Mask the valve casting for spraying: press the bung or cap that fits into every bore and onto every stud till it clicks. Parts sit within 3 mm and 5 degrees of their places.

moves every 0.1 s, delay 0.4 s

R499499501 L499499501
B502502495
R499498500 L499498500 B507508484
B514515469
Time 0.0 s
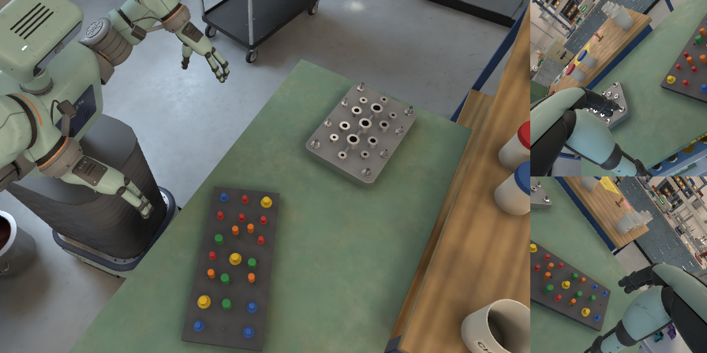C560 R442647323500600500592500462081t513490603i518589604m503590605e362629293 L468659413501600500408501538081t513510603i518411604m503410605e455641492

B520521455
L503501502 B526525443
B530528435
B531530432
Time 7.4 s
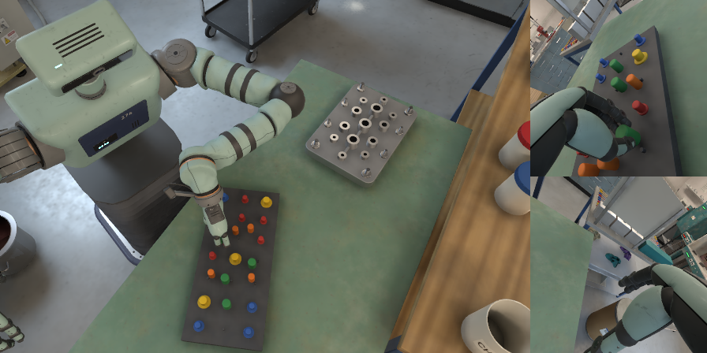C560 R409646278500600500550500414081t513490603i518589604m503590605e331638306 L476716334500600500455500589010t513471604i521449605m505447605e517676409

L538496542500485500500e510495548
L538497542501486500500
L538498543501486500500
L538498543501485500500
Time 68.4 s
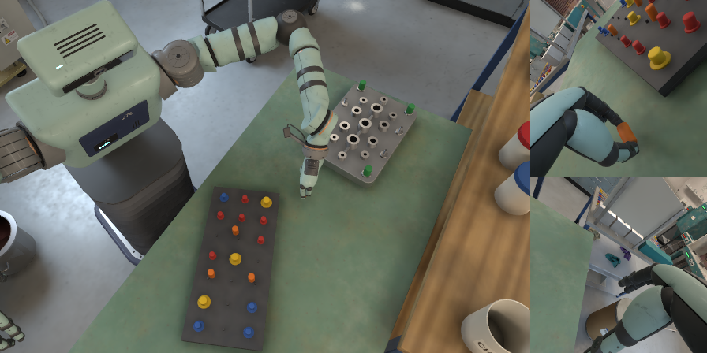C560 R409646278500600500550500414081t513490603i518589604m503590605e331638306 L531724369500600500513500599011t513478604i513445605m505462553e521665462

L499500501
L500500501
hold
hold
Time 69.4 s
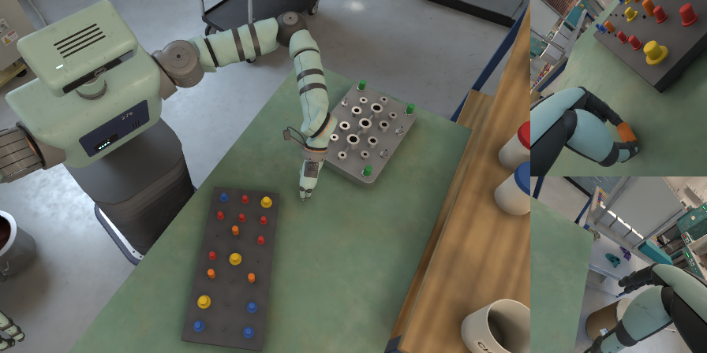C560 R409646278500600500550500414081t513490603i518589604m503590605e331638306 L531726369500600500513500599011t513478604i513445605m505462553e521666462

Lt500504500i500496500
Lt500509500i500490500m500501504
Lm500501506
Lm500501506
Lm500500505
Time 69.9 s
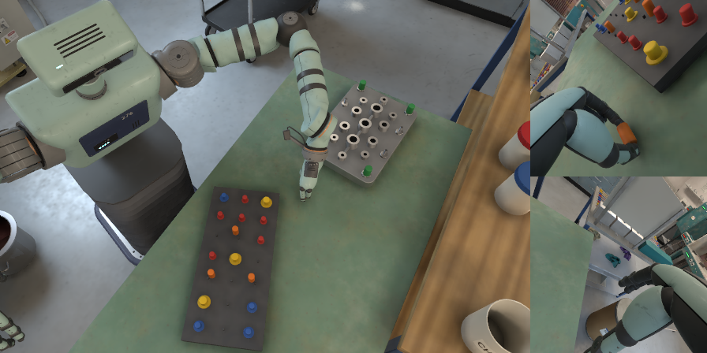C560 R409646278500600500550500414081t513490603i518589604m503590605e331638306 L531726369500600500513500599015t513480604i513442605m505462553e521666462

Lm500500504
hold
hold
L499498500
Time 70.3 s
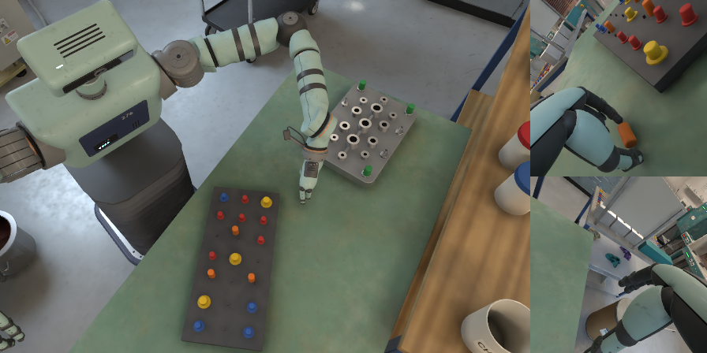C560 R409646278500600500550500414081t513490603i518589604m503590605e331638306 L531726369500600500513500599027t513488604i513433605m505463558e521666462

L499493500
L499487501
L499477501
L499467500
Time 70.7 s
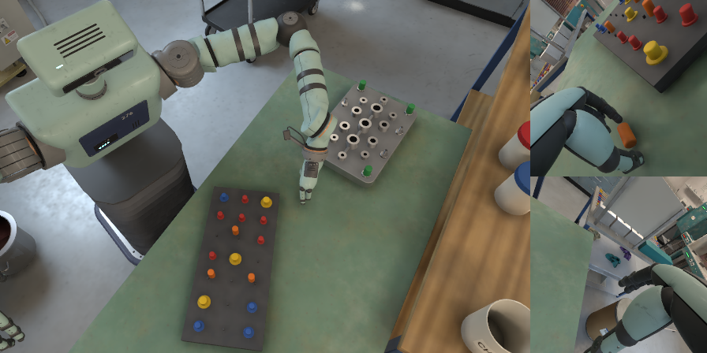C560 R409646278500600500550500414081t513490603i518589604m503590605e331638306 L531726369500600500513500599028t513489604i513432605m505463562e521666462

L499464500
L499466501
L499473501
L499482501
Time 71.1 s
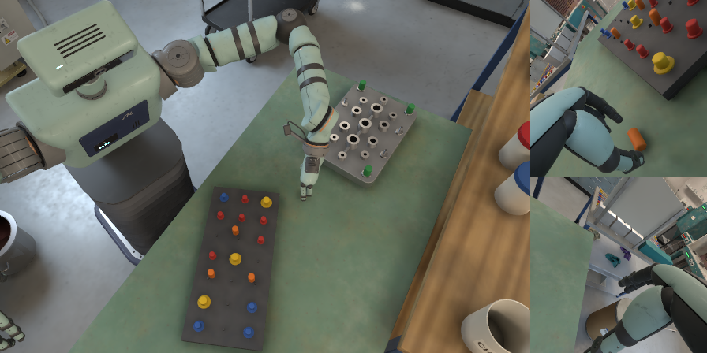C560 R409646278500600500550500414081t513490603i518589604m503590605e331638306 L531719369500600500513500599028t513489604i513432605m505463562e520665463

L499490500
hold
hold
L501492507t500499500i500501500
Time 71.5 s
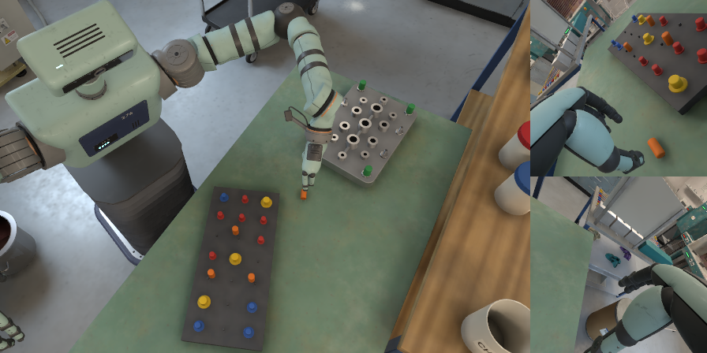C560 R409646278500600500550500414081t513490603i518589604m503590605e331638306 L530706369500600500513500599028t513489604i513432605m505463562e519661463

L502486513500499501500t500495500i500505500
L502487514498495503500
L502491513496490505500t500495500i500505500
L503497510495486506500t500496500i500505500
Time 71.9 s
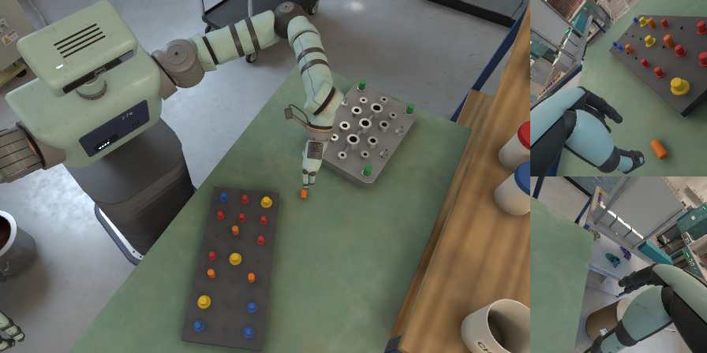C560 R409646278500600500550500414081t513490603i518589604m503590605e331638306 L531704369500600500513500599028t513489604i513432605m505463562e519661463

L502502507495484507500t500496500
L501504506495484508500t500499500
L501505505494485508500t500494499i501507499m500500499
L500506503494484507500t500501500i500501500m499500500
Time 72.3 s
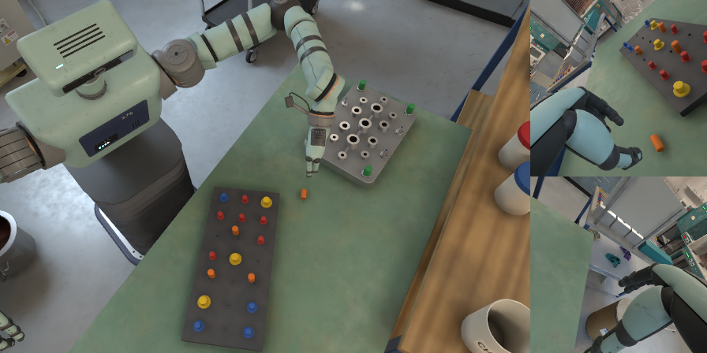C560 R409646279500600500550500414081t513490603i518589604m503590605e331638306 L531700374496600497505503600022t513485604i513437605m505463562e517659469

L500506503495484507500t500496500i500504499m500500499
L500506502494485507500t499501500i499497500m500500501
L500506502494484507500
L500507502495484508500t500501500
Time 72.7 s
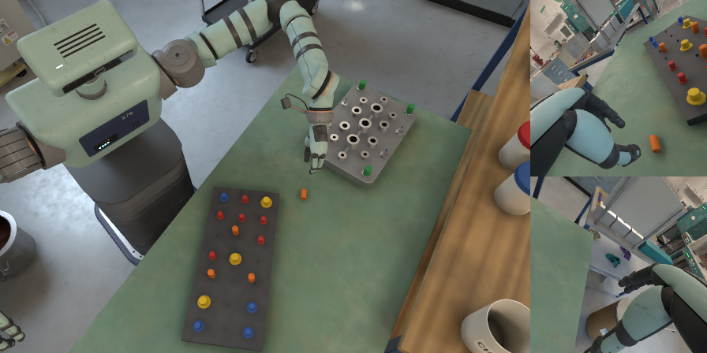C560 R409646278500600500550500414081t513490603i518589604m503590605e331638306 L532703376486598485477512597014t513480604i513443605m505463562e514658475

L499507502494485508500
L499506502494485507500
L499506502495484507500
L499506502495484507500
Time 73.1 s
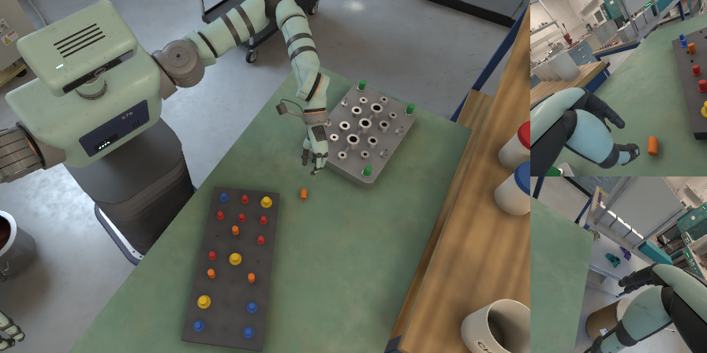C560 R409646278500600500550500414081t513490603i518589604m503590605e331638306 L532706377480594472452515587015t512480604i513441605m505464562e511658479

L499507502494484507500
L499507502494484507500
L499506502495484508500
L499506501495484508500
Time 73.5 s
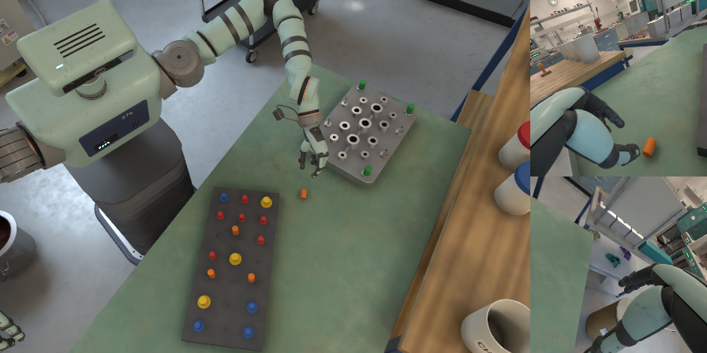C560 R409646278500600500550500414081t513490603i518589604m503590605e331638306 L532709377478589459432515571016t513480604i513441605m505464563e510658481

L499506501494484507500
L499507502494484507500
L499507501494484507500
L499507501494484507500
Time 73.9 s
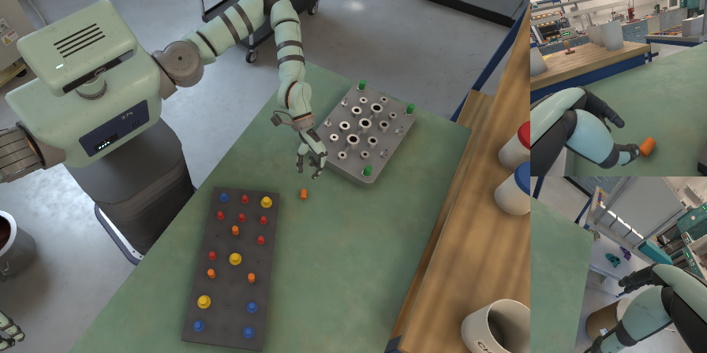C560 R409646278500600500550500414081t513490603i518589604m503590605e331638306 L532713377479582447415512551016t513480604i513441605m505464563e509658482

L499507501495485507500
L499508501497489505500
L498509501498494503500
L498506501
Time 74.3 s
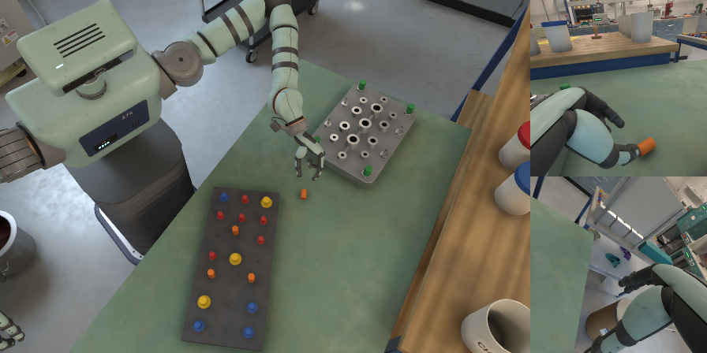C560 R409646278500600500550500414081t513490603i518589604m503590605e331638306 L532716377485575435404506529016t513480604i513441605m505464563e510659482

L499501501
hold
hold
L498502496
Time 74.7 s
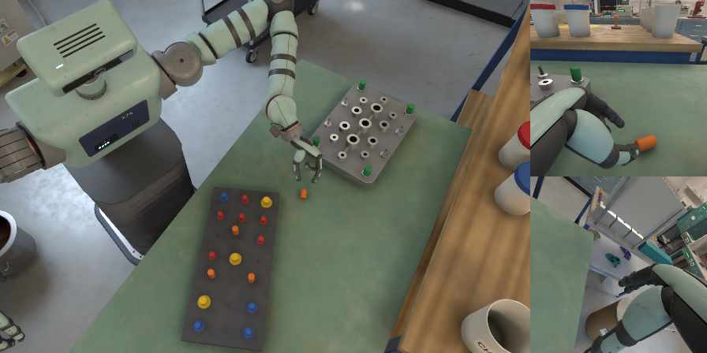C560 R409646278500600500550500414081t513490603i518589604m503590605e331638306 L532720377489571430401500515016t513480604i513441605m505464563e512661480

L497505492
L497507490
L497507491
L498507492
L498506493t500498500i500502500
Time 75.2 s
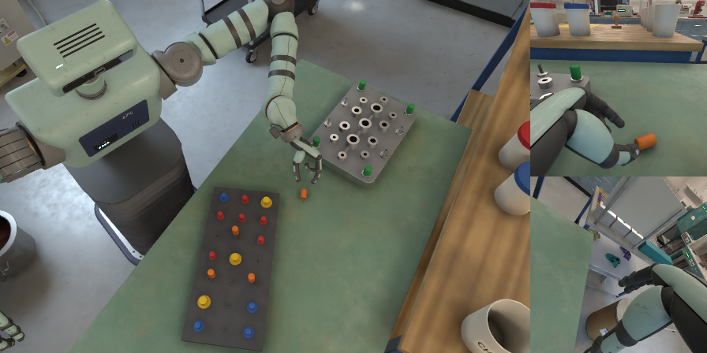C560 R409646279500600500550500414081t513490603i518589604m503590605e331638306 L532721376489571430401500515016t513480604i513441605m505464563e513662479

L498504496t500496500i500504500
L499502498i500504500
Lt500496500i500504500
L499499500t500497500i500504500
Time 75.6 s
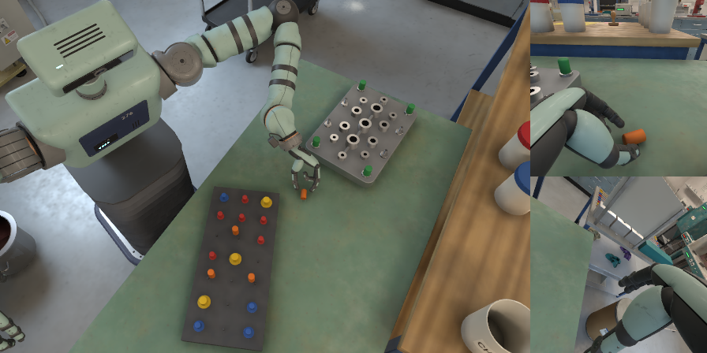C560 R409646278500600500550500414081t513490603i518589604m503590605e331638306 L531725372489571430401500515016t513480604i513441605m505464563e516666474

L499499500t500497500i500504500
Lt500497500i501504500
Lt500497500i501505500
Lt500497500
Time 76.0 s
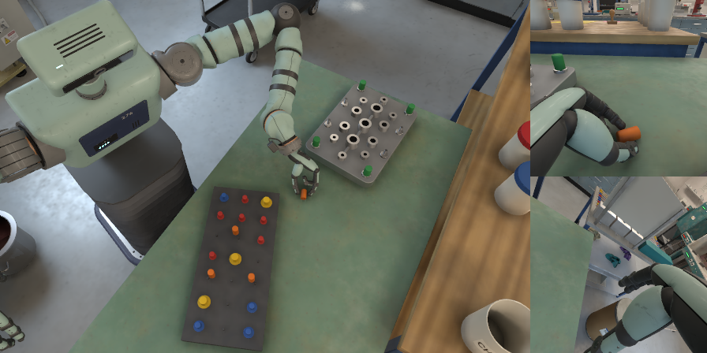C560 R409646278500600500550500414081t513490603i518589604m503590605e331638306 L531726370489571430401500515011t513477604i513444605m505464563e517668473

Lt500499499i500502499
Lt500495498i500505498m500500498
L500497501t500491497i501509496m500500497
L499490501t501490497
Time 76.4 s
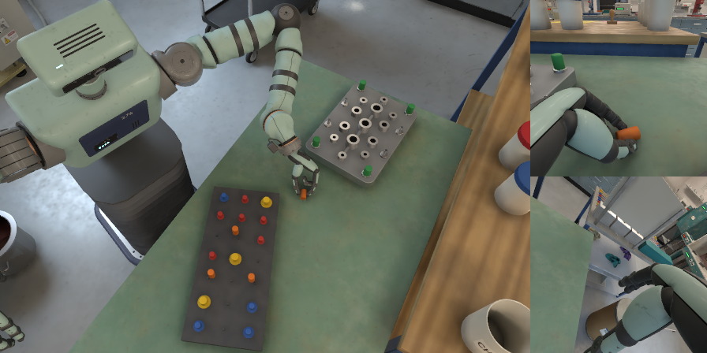C560 R409646278500600500550500414081t513490603i518589604m503590605e331638306 L531727370489571430401500515005t513474604i513449605m505464563e517668472

L499483500501500500500m500500497
L499481499505501498500m500500497
L499481499510502496500
L499484499513503495500m500500497
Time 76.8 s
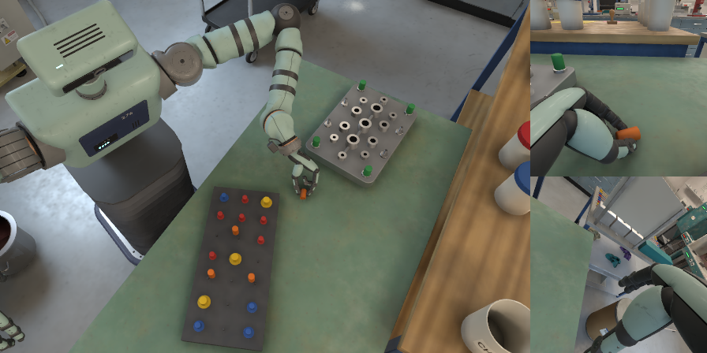C560 R409646278500600500550500414081t513490603i518589604m503590605e331638306 L531727370489571430401500515004t513473604i513450605m505463562e517668473

L499487499515504494500
L499489499516504494500
L498489498516503494500m500500498
L498489498516503494500
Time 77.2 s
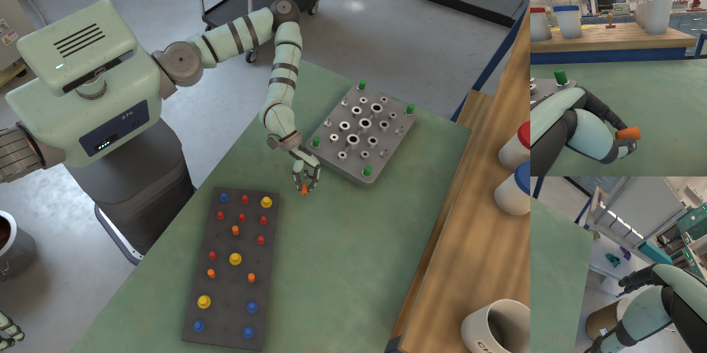C560 R409646279500600500550500414081t513490603i518589604m503590605e331638306 L531720370490575434401501516003t513473604i513450604m505463558e517665473

L498489499517504494500
L498489499517504494500m500499498
L499489498516504494500
L499489498516503494500
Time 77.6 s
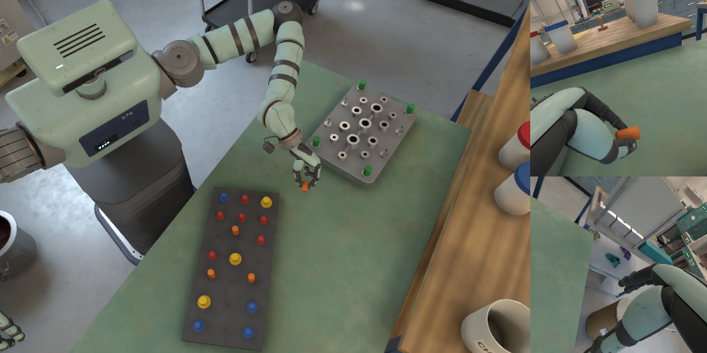C560 R409646278500600500550500414081t513490603i518589604m503590605e331638306 L531715370495590456403506522003t513473604i513450604m505463556e518663467

L498490498516503494500e505495475
L498490498516504494500e504493475
L499490498516504493500e502494474
L499494497516503493500
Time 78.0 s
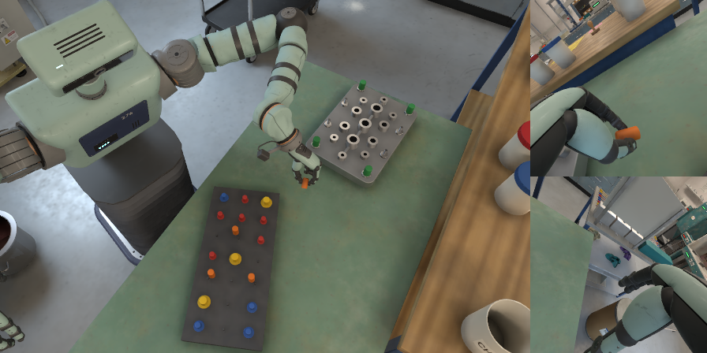C560 R409646278500600500550500414081t513490603i518589604m503590605e331638306 L531711370502598481405508530004t513473604i513450604m506462553e521662459

L499498496516503494500
L499502497516503494500
L498505498516504494500
L498508498516504494500
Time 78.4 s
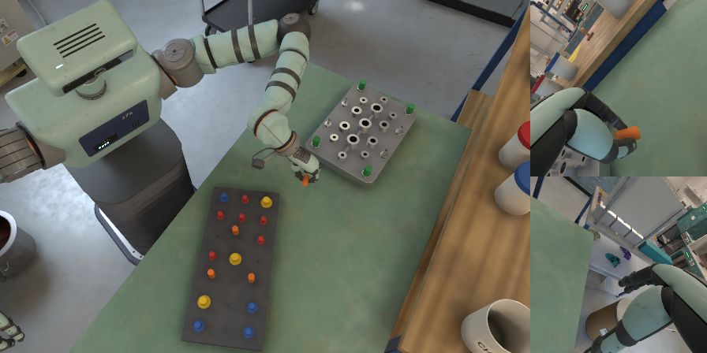C560 R409646278500600500550500414081t513490603i518589604m503590605e331638306 L531708369509600502407508536004t513473604i513450604m506462553e522660449

L498508498515503494500
L499508499515503494500
L499508499516504493500
L498508499516504493500
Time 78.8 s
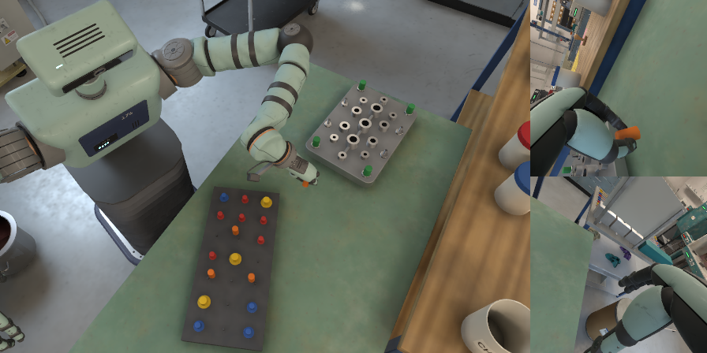C560 R409646278500600500550500414081t513490603i518589604m503590605e331638306 L531709368520594529410506544004t513473604i513450604m506462553e522659438

L498508500515503494500
L499510500510502496500
L499510501504501499500
L499506502501501500500
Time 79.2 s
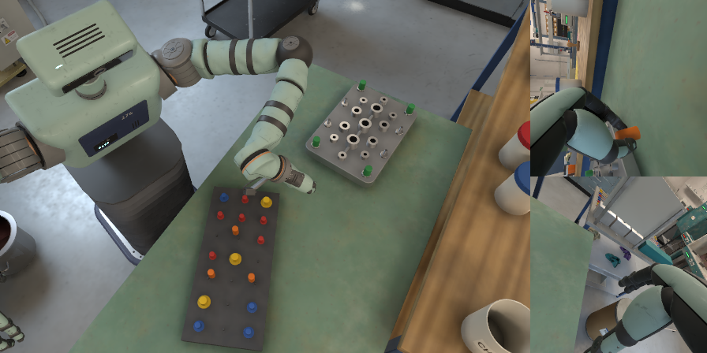C560 R409646278500600500550500414081t513490603i518589604m503590605e331638306 L531713368531582549413503550004t513473604i513450604m506462553e521659427

hold
hold
hold
L499500501
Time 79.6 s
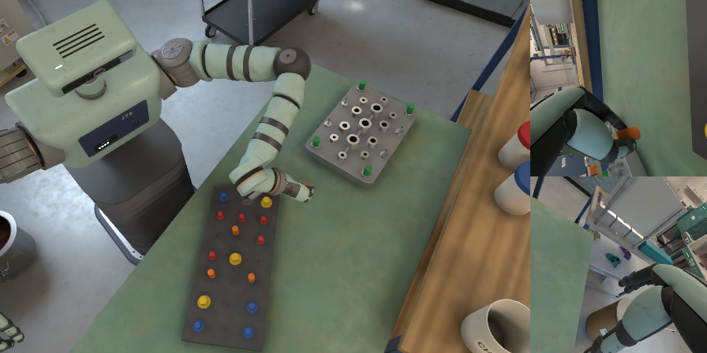C560 R409646278500600500550500414081t513490603i518589604m503590605e331638306 L531717368537571560415500553004t513473604i513450604m506462553e520661421

L500502501
L500504501
L500504501
L500504501
L500504501
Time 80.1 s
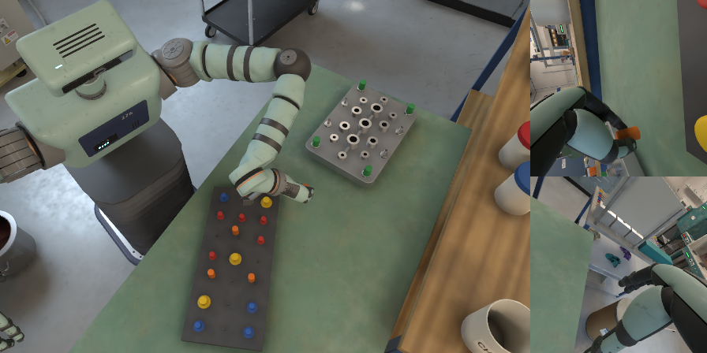C560 R408646278500600500550500414081t513490603i518589604m503590605e331638306 L531718368538571560415500553004t513473604i513450604m506462553e520661421

L500504501
L499504501
L499504501
L500503501
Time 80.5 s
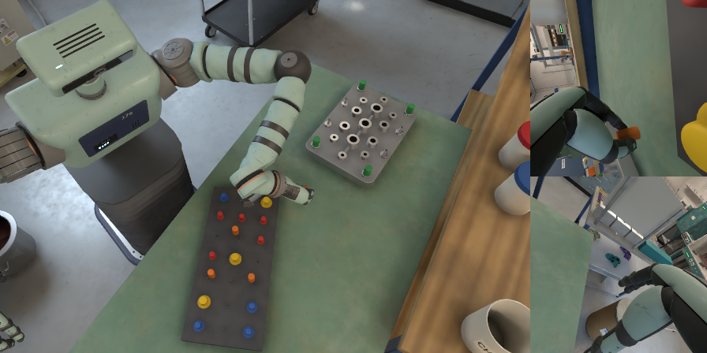C560 R409646278500600500550500414081t513490603i518589604m503590605e331638306 L531720368537571560415500553004t513473604i513450604m506462553e520663420

L500503501
L499502501
L499501501
L500501502
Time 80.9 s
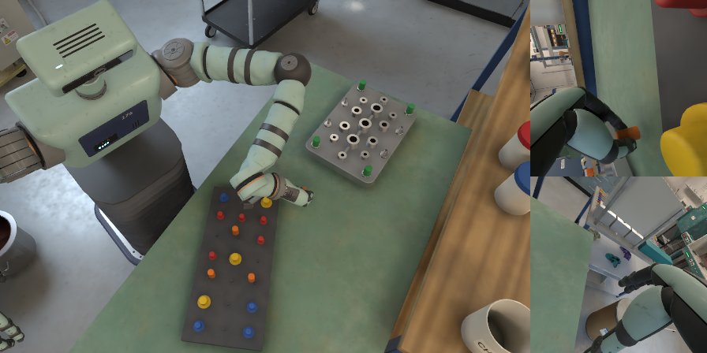C560 R409646278500600500550500414081t513490603i518589604m503590605e331638306 L531723368538571560415500553004t513473604i513450604m506462553e520664420

hold
L499499501
hold
hold
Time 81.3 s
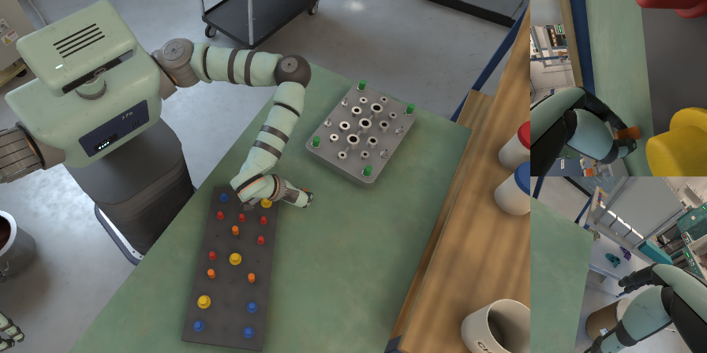C560 R409646278500600500550500414081t513490603i518589604m503590605e331638306 L531724368537571560415500553004t513473604i513450604m506462553e520665419

hold
hold
hold
L500499502
hold
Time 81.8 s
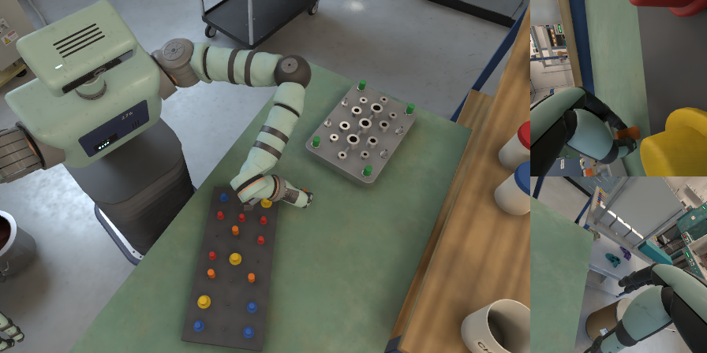C560 R409646278500600500550500414081t513490603i518589604m503590605e331638306 L531725368537571560415500553004t513473604i513450604m506462553e520665419

hold
Li501507498
Lt500496499i500504499
L500498501t500501500i500499500
hold
Lt500502500i500499500
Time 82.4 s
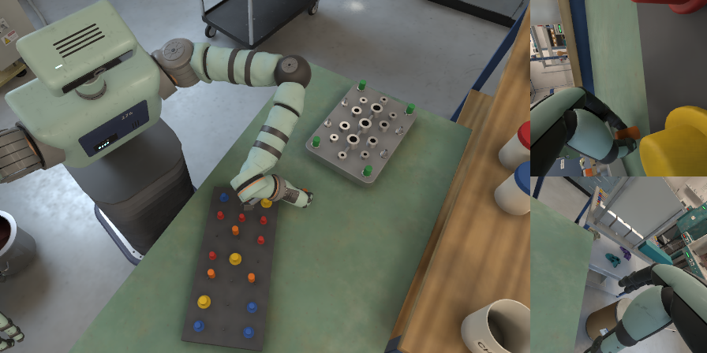C560 R408646278500600500550500414081t513490603i518589604m503590605e331638306 L531725368538571560415500553004t513473604i513450604m506462553e520665420

Lt500502500i500498500
Lt500503500i500497500
Lt500507500i500492500m500500503
Li500492500m500501506
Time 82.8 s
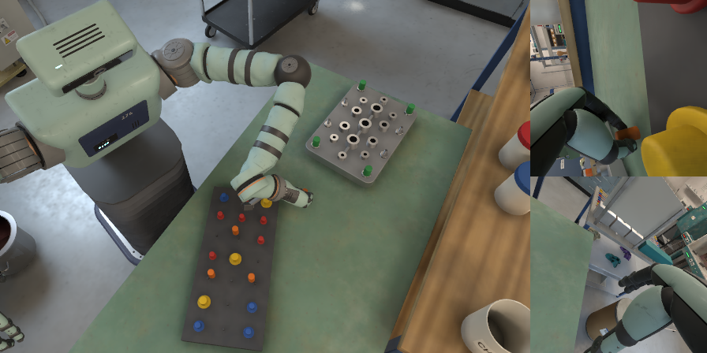C560 R409646278500600500550500414081t513490603i518589604m503590605e331638306 L531725368537571560415500553006t513474604i513449605m506462553e520665420

Lt500505501m500500505
Lt500503501i500496501m500500505
Lm500501504
Lt500501500
